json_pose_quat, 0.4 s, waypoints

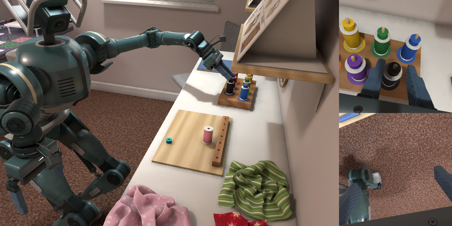R 336 -423 59, 0 0 -100, 0 -100 0, 110. L 627 363 115, 77 2 -64, 3 -100 0, 31. Base. Camera 793 -769 571, -31 81 -50, 93 37 3
{"right": {"position": [0.336, -0.423, 0.059], "rotation": [0.000, 1.000, -0.001, 0.000], "gripper": 0.110}, "left": {"position": [0.627, 0.363, 0.115], "rotation": [0.005, -0.906, -0.012, -0.424], "gripper": 0.031}, "base": [0.000, 0.000, 0.000]}

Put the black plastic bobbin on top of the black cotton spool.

{"right": {"position": [0.336, -0.423, 0.060]}, "left": {"position": [0.537, 0.367, 0.141]}}
